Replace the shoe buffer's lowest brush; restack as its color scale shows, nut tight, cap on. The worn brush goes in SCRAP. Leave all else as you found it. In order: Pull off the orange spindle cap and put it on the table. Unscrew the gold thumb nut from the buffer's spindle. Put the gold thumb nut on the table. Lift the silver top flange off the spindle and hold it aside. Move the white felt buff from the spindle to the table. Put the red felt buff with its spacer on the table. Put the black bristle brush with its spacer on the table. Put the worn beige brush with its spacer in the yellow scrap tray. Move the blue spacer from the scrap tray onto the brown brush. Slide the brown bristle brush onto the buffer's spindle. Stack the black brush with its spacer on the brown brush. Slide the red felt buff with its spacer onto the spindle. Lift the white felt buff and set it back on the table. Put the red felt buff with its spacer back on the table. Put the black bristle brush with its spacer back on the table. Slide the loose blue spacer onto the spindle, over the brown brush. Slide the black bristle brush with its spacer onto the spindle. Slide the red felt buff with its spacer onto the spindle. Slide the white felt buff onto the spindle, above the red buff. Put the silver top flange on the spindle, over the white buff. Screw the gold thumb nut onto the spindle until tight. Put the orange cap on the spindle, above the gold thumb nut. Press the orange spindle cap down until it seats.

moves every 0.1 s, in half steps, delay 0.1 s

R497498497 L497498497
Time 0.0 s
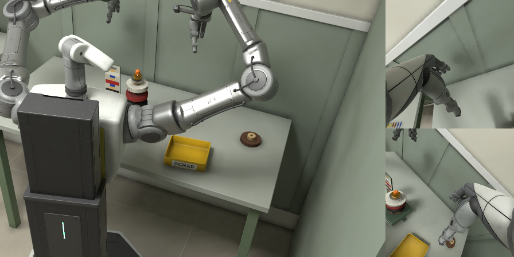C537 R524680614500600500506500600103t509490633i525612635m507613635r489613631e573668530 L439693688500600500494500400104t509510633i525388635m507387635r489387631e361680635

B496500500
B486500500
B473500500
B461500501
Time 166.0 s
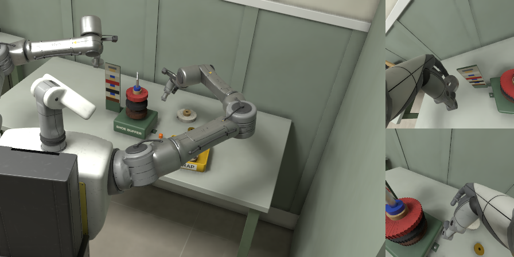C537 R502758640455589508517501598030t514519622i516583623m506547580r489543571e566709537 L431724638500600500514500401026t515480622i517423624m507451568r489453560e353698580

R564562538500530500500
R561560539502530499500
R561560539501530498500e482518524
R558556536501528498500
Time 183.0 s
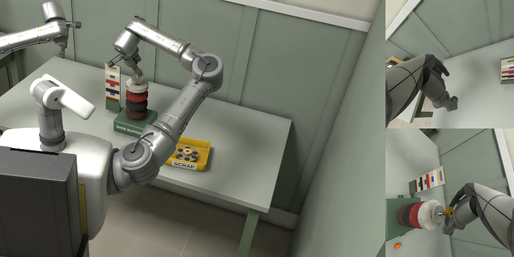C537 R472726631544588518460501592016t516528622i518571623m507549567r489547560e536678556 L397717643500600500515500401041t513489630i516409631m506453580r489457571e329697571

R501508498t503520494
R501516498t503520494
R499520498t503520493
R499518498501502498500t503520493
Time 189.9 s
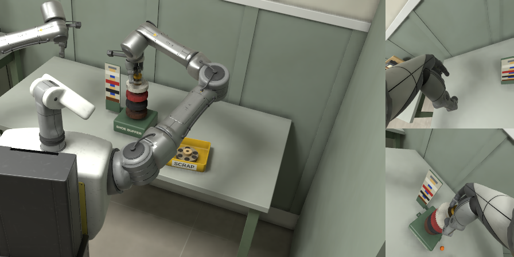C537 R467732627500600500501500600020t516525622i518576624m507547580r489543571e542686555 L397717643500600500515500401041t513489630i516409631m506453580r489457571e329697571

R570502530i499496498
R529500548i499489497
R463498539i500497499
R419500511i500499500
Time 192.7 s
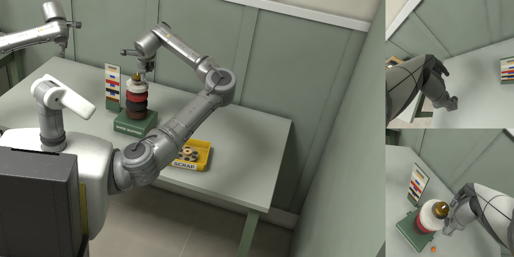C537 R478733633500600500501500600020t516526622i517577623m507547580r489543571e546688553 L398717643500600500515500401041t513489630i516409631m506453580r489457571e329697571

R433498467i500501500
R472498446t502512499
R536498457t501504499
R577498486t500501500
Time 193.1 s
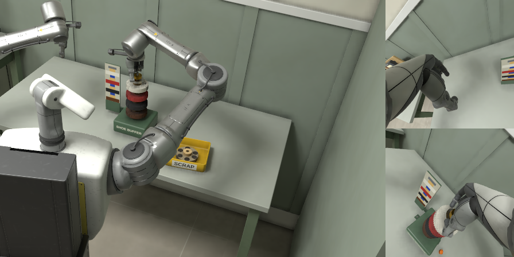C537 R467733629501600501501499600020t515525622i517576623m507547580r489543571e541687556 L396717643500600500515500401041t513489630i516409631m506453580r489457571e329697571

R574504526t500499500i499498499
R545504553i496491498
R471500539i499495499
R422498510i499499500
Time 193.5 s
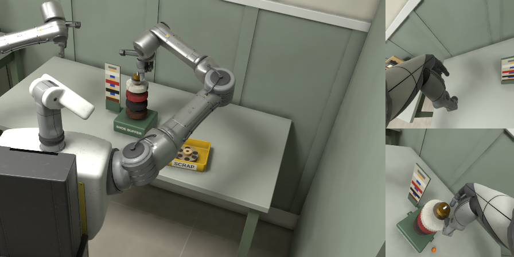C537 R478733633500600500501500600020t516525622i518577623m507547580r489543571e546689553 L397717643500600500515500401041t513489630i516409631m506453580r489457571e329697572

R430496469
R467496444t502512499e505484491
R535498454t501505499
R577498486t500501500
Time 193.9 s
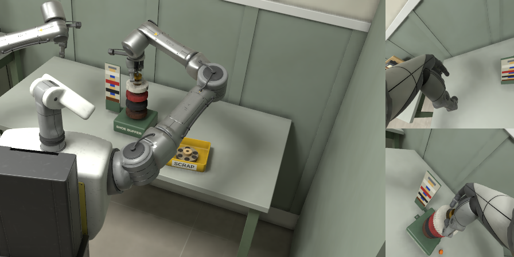C537 R467733629501600500501500600021t515525622i517576623m507547580r489543571e541687556 L396717643500600500515500401041t513489630i516409631m506453580r489457571e329697571

R574504526
R540504548i498488498
R487498523
R458498487i500499500
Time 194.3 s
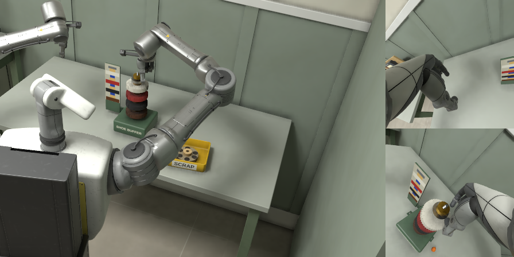C537 R479733632500600500501500600020t516526622i517576623m507547580r489543571e546688552 L398717643500600500515500401041t513489630i516409631m506453580r489457571e329697572

R466496479i500501500
hold
hold
hold
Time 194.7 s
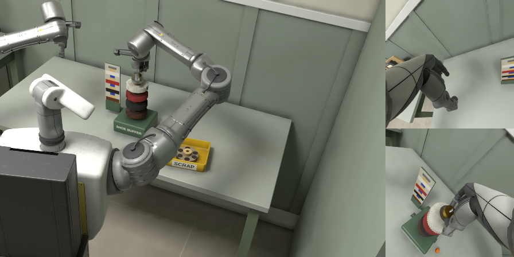C537 R473733631500600500501500600020t516525622i517576623m507547580r489543571e544687554 L397717643500600500515500401041t513489630i516409631m506453580r489457571e329697571

hold
hold
R497496497t500503500i500497500
Rt501505500i501495500
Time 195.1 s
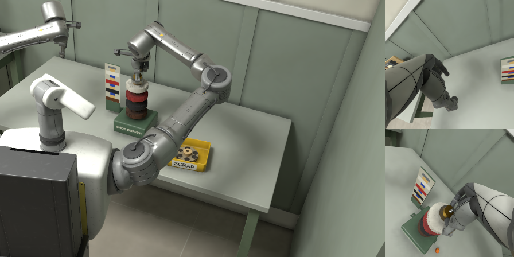C537 R473733631500600500501500600020t516525622i517576623m507547580r489543571e544687554 L397717643500600500515500401041t513489630i516409631m506453580r489457571e329697571

R499498498t501505500
R499500498t500504499i500497499
Rt501511497i502489496m500500497r500500497
Rt501519494i503481492
Rt502521493i504479491m500500496r500500497
R499498498500504500500t502522493i504479491m500500497r500500497
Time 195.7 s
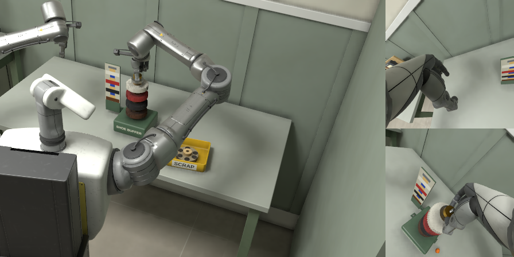C537 R473733631500600500502500600015t516529622i518573623m507547578r489543569e543687554 L397717643500600500515500401041t513489630i516409631m506453580r489457571e329697571

R499498498500524500500t502522493m500500497r500500497
R499498498500546500500t502521493m500500497r500500497
R499498498500558500500t502521493m500500497r500501497
R499498498500556500500t502521493m500500497r500501497
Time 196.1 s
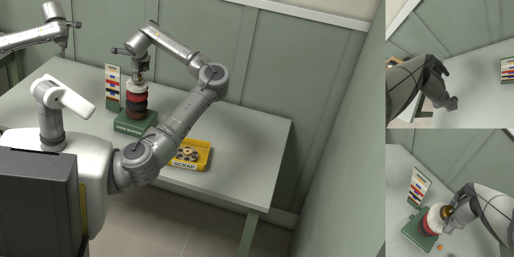C537 R473733631500600500519500598014t516529622i520572623m507547574r489543566e540685556 L397717643500600500515500401041t513489630i516409631m506453580r489457571e329697571

R499498498500536500500t502521493m500500497r500501497
Rt502522493m500500497r500501497
Rt502522493m500500497
Rt502522493m500501498r500501499
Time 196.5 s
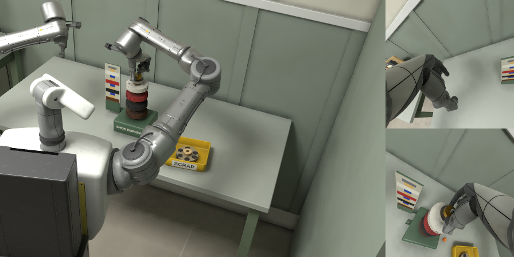C537 R472733631499600500544500590014t516529622i520572623m507547570r489545562e535683559 L397717643500600500515500401041t513489630i516409631m506453580r489457571e329697571

Rt503522493m500501498r500502499
Rt503522493
hold
R503500497
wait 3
R501500496500524500500
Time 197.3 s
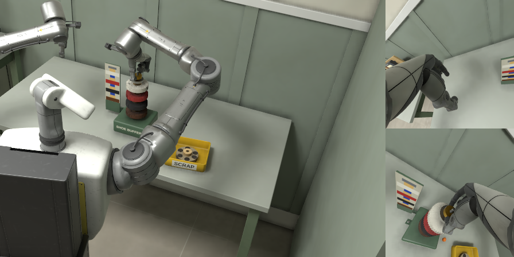C537 R472733631500600500543500590015t516529622i520572623m507548568r489547560e535683559 L397717643500600500515500401041t513489630i516409631m506453580r489457571e329697571

R501500496500544500500
R501500498500550500500
R501500498500546500500
R501500496499530498500
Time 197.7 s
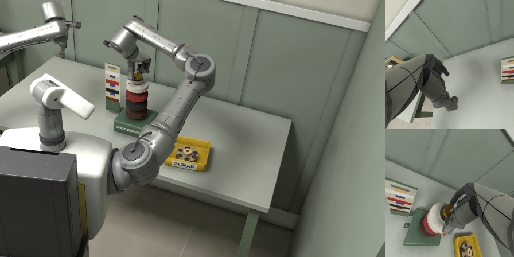C537 R472733631499600500564500577015t516529622i520572623m507548568r489547560e529682561 L397717643500600500515500401041t513489630i516409631m506453580r489457571e329697571

hold
R501500498500504500500
hold
R501498496500508500500
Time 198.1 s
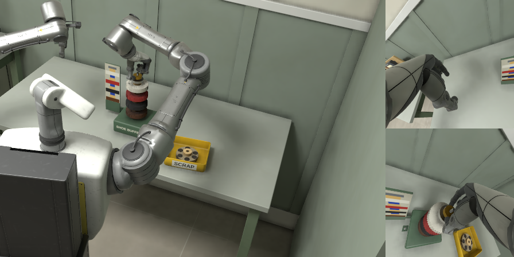C537 R473733631500600500572500569015t516529622i521572623m507548568r489547560e526681563 L397717643500600500515500401041t513489630i516409631m506453580r489457571e329697571

R501500498500526500500e472492508
R501500498500544500500e453478511
R501500498500554500500e440474511
R501500498501552498500t506522492e441476509
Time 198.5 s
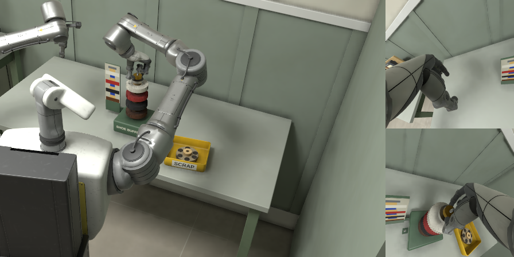C537 R473733630500600500583500556015t516529622i521572623m507548568r489547560e521679564 L397717643500600500515500401041t513489630i516409631m506453580r489457571e329697571

R501498498501534498500t506523492
Rt506523492
Rt506523492
Rt506523492i500480491
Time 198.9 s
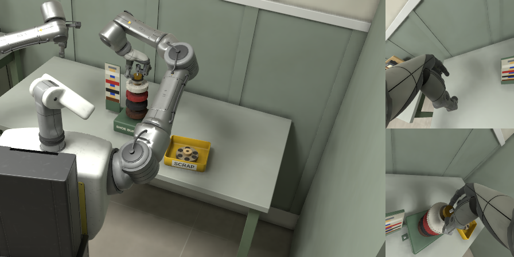C537 R473733630500600500594500535016t516528622i521572623m507548568r489547560e514675565 L397717643500600500515500401041t513489630i516409631m506453580r489457571e329697571

Rt506523492
Rt507523492
R501500496t503512497i501489496
Rt500501500i501500500e489496501
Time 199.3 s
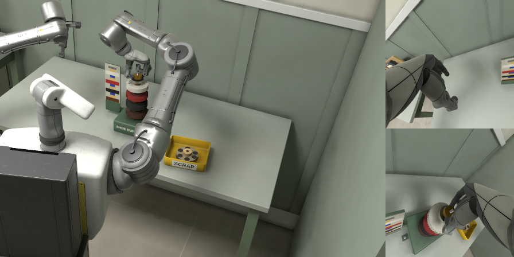C537 R473733631500600500593500536016t516528622i518572623m507548568r489547560e514675565 L397717643500600500515500401041t513489630i516409631m506453580r489457571e329697571

Rt500499500
Ri501501500
R501502498i501500500
R501500498t500499500i501501500
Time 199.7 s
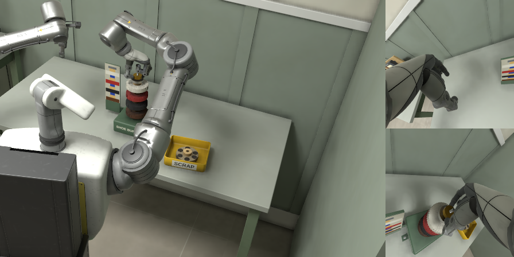C537 R473733630500600500594500535019t516526622i519574623m507548568r489547560e513674564 L397717643500600500515500401041t513489630i516409631m506453580r489457571e329697571

R501488498t499496500i500504500m500500501e490492499
R501466498i498505500m500499506r500498505e484472491
R501448496i497504500e484462485
R502444494500498500500t500499500i498501500m500500506r500499506e488464484
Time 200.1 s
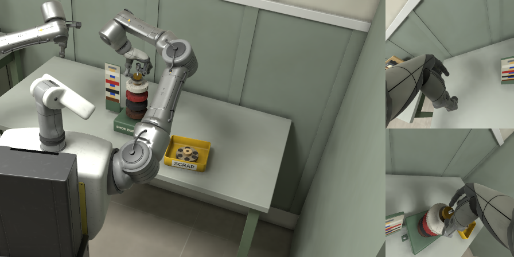C537 R473730631500600500594500534024t515523622i520578623m507548569r489547561e512671563 L397717643500600500515500401041t513489630i516409631m506453580r489457571e329697571

R508464494500492500500t500501500i499500500m500500506r500499506e504480487
R516498490500482500500m500500506r500499505
R525526487500472500500i499500500r500498504
R530540484499466502500r500499502
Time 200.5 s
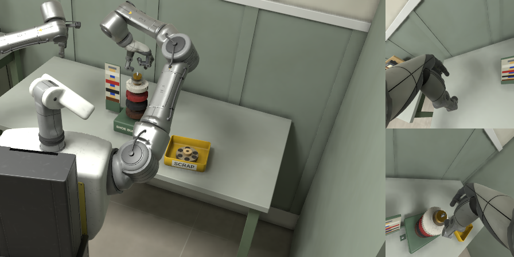C537 R474724629500600500592500540024t515522622i517579623m507547578r489544569e514665559 L396717643500600500515500401041t513489630i516409631m506453580r489457571e329697571

R530544482499464502500m500500501
R531546480500464500500
R530548482500464500500e563530484
R530548482500464500500e563536484
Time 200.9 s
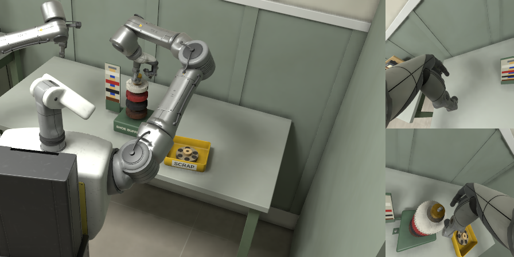C537 R481734626500600500577500563024t515523622i517579623m507547580r489543571e527668555 L397717643500600500515500401041t513489630i516409631m506453580r489457571e329697571

R530550482500464500500e560532480
R530554482500464500500e557530477
R530558482499464502500e556532475
R530560482499464502500
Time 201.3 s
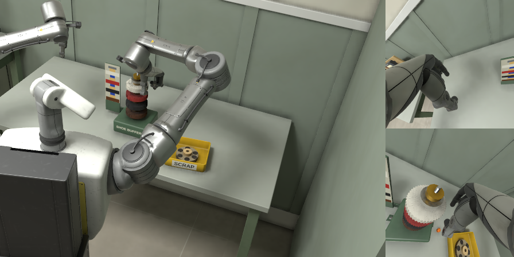C537 R487745623501600500557500582024t515523622i517579623m507547580r489543571e541675550 L397717643500600500515500401041t513489630i516409631m506453580r489457571e329697571

R530562482502464501500
R530564482502464501500
R530568482499464502500
R530570482499464502500
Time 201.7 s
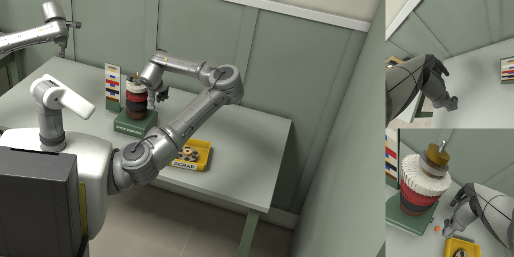C537 R494759619500600500532500595024t515523622i517579623m507547580r489543571e552682544 L397717643500600500515500401041t513489630i516409631m506453580r489457571e329697571

R528578483500466500500
R524590484500470500500
R516586488499478502500e512540502
R509566492
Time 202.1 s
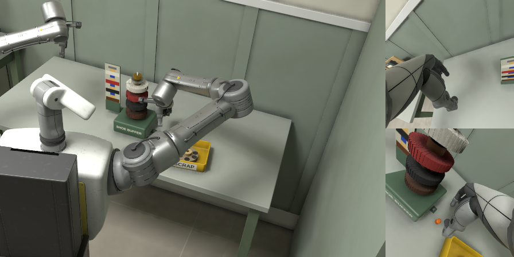C537 R500777616501600500507500600024t515523622i517579623m507547580r489543571e560691539 L397717643500600500515500401041t513489630i516409631m506453580r489457571e329697571

R503540497502496501500
R499516498
hold
hold
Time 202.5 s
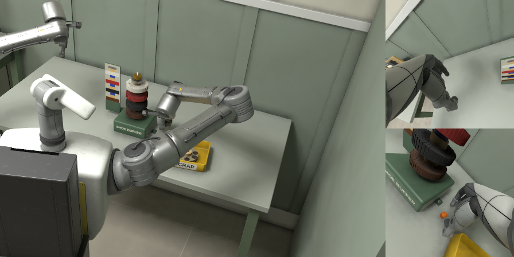C537 R501788615500600500501500600024t515523622i517579623m507547580r489543571e561696540 L397717643500600500515500401041t513489630i516409631m506453580r489457571e329697571

hold
hold
hold
R498496499
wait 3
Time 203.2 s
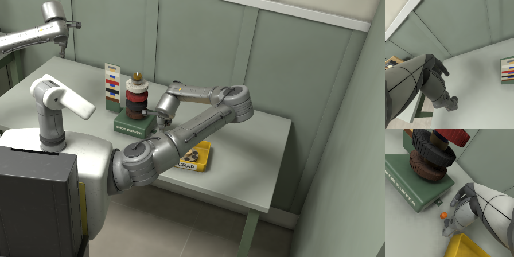C537 R501787615500600500501500600024t515523622i517579623m507547580r489543571e561696540 L397717643500600500515500401041t513489630i516409631m506453580r489457571e329697571

R500516500t500503500i500497500
R500532500t501505500i501495500
R501536498
R499528498t501505500i501495500
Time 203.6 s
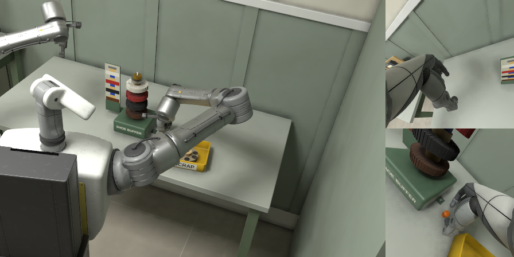C537 R501792615500600500501500600019t516526622i517575623m507547580r489543571e560698541 L397717643500600500515500401041t513489630i516409631m506453580r489457571e329697571

R499516498t501505500i500495500
Rt501505500
Rt501505500i500495500
Rt501505500i501495500
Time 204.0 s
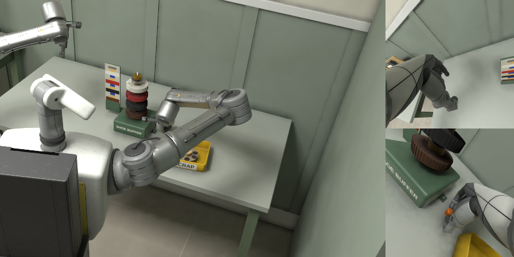C537 R501795615500600500501500600011t517532622i518571624m507547580r489543571e560700543 L397717643500600500515500401041t513489630i516409631m506453580r489457571e329697571

Rt501505500i501495500
Rt501505500i501495500
Rt500501499i500498499
Rt500505498i500495497m500500498r500500498
Rt500509496i501491495m500500496r500500497
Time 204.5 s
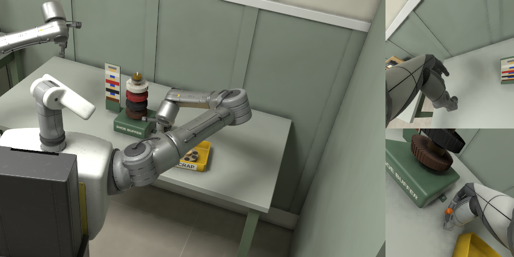C537 R501795615500600500501500600004t517536623i519567624m507547580r489543571e560700542 L397717643500600500515500401041t513489630i516409631m506453580r489457571e329697571

Rt501510497i502490496r500500497
Rt501510497m500500497r500500497
R499496498t501510497m500500497r500500497
R498478499t500509497m500500497r500500497
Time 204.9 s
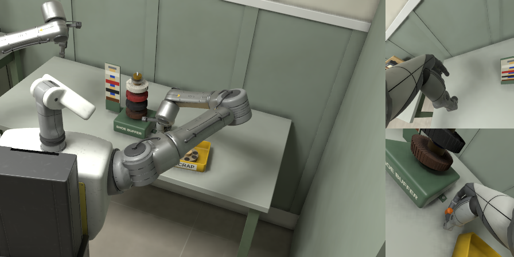C537 R501795615500600500501500600003t517537622i519565623m507547576r489543568e560700543 L397717643500600500515500401041t513489630i516409631m506453580r489457571e329697571

R498456499t500509497m500500497r500501497
R491430502t500509497m500500497r500501497
R484412506
R478402510t500509497m500500497r500501497e489452497
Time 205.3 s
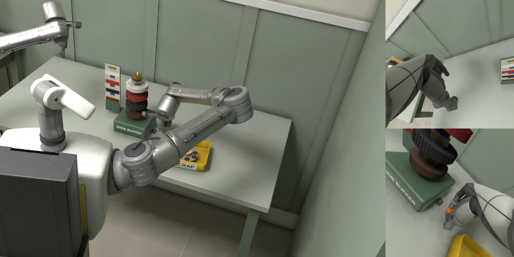C537 R501787616500600500501500600003t518537622i519565623m507547572r489544564e561696540 L397717643500600500515500401041t513489630i516409631m506453580r489457571e329697571

R476400511
R474400511
R476402511t500509497m500501498r500502499
R476402511
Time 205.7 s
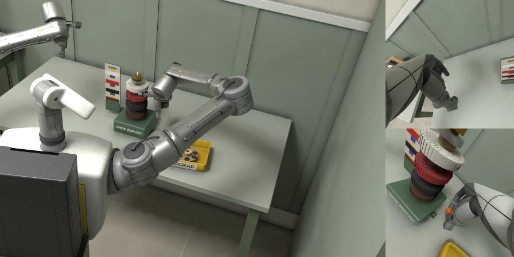C537 R496765618500600500501500600003t518537622i519565623m507547569r489545561e559686539 L397717643500600500515500401041t513489630i516409631m506453580r489457571e329697571

R476402511
R474400511e475462505
R474400511
R471402512
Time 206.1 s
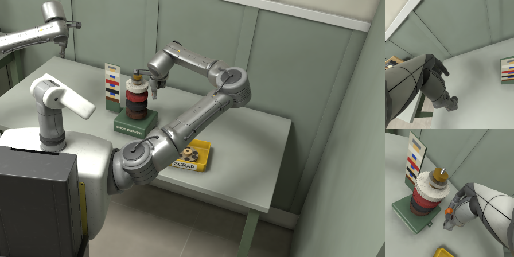C537 R491744621500600500501500600003t518537621i519565623m507548568r489547560e555678538 L397717643500600500515500401041t513489630i516409631m506453580r489457571e329697571

R466410517
R450432527
R436458533500502500500
R439484530
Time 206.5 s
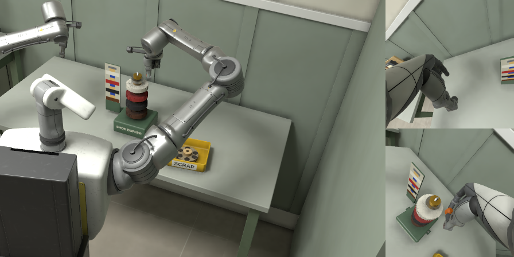C537 R483725626500600500501500600003t518537621i519565623m507548568r489547560e548671542 L397717643500600500515500401041t513489630i516409631m506453580r489457571e329697571

R454502520
R479504508
R496500501
hold
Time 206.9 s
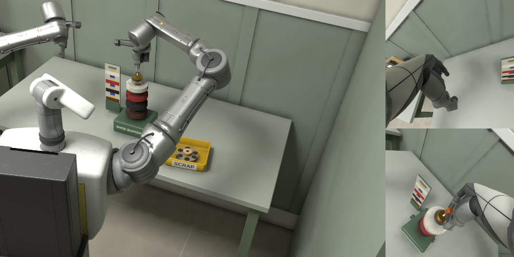C537 R473724631500600499502501600003t518537621i519565623m507548568r489547560e539670549 L397717643500600500515500401041t513489630i516409631m506453580r489457571e329697571

hold
hold
hold
R499500496t501514495i502486493
R500502492t502518493i503482491
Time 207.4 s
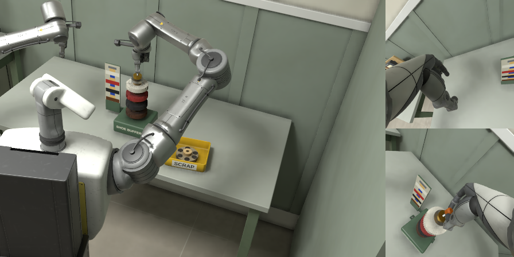C537 R473724631500600500502500600003t518537621i519565623m507548568r489547560e540670549 L397717643500600500515500401041t513489630i516409631m506453580r489457571e329697571

R502506494t502519493i503482490
R501508496t502519493
R501510498t502518493
R499510498t502518493i504482491
